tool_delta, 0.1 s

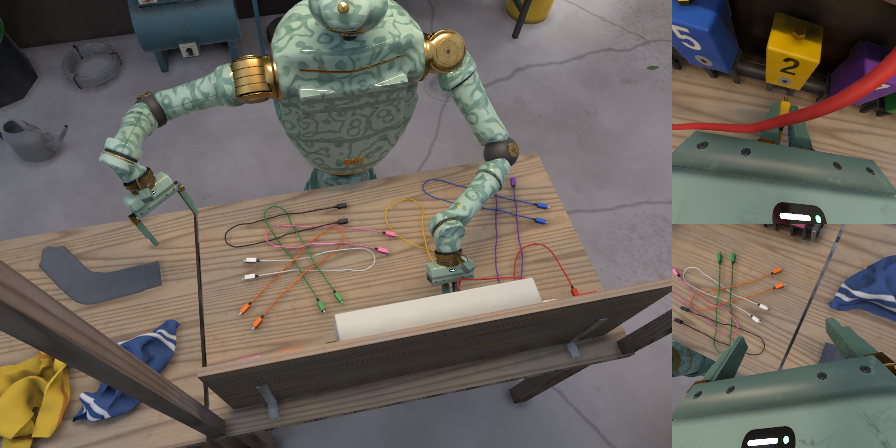R -408 1056 597, 37 86 -36, -69 0 -72, 110. L 291 1240 456, 13 71 -69, -98 -2 -20, 13. Base. Camera 1320, -1 87 49, 100 1 0

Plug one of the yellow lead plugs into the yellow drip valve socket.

R500500500 L511495506500500500487 B500500500
